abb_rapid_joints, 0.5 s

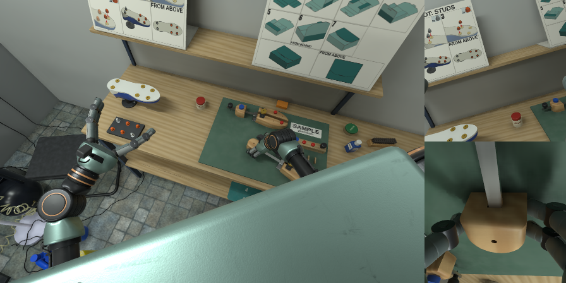R joints -10 18 84 23 -51 -128, 440 -344 39, 40 5 -92, -52 84 -18, 51, tips 0 -34 145, 12 35 146, -12 34 146. L joints -21 8 124 92 -40 -5, 467 99 427, 71 -70 10, -65 -70 -31, 126, tips 0 75 145, 12 -74 147, -12 -74 147. Torso joints 920. Base. Camera 113 -21 863, 44 -15 -88, -33 -95 0
T_ROB_R: MoveAbsJ [-9.6,18.0,84.0,23.4,-51.3,-127.7], vmax, fine, tool0;
T_ROB_R: g_MoveTo 51.3;
T_ROB_R: Set_thumb [0.0,-33.9,144.8];
T_ROB_R: Set_index [11.5,34.7,146.4];
T_ROB_R: Set_middle [-11.5,34.3,146.4];
T_ROB_L: MoveAbsJ [-20.5,8.5,123.7,92.2,-39.9,-5.2], vmax, fine, tool0;
T_ROB_L: g_MoveTo 126.1;
T_ROB_L: Set_thumb [0.0,75.1,145.4];
T_ROB_L: Set_index [11.5,-74.1,146.5];
T_ROB_L: Set_middle [-11.5,-74.1,146.5];
Set_torso [920.4];
Set_base [0.0,0.0,0.0];

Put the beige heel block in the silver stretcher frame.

T_ROB_R: MoveAbsJ [-15.8,23.5,87.3,29.1,-48.1,-127.3], vmax, fine, tool0;
T_ROB_R: g_MoveTo 36.6;
T_ROB_R: Set_thumb [0.0,-10.4,138.1];
T_ROB_R: Set_index [11.5,13.9,141.6];
T_ROB_R: Set_middle [-11.5,14.5,142.3];
Set_base [0.1,-0.1,0.0];
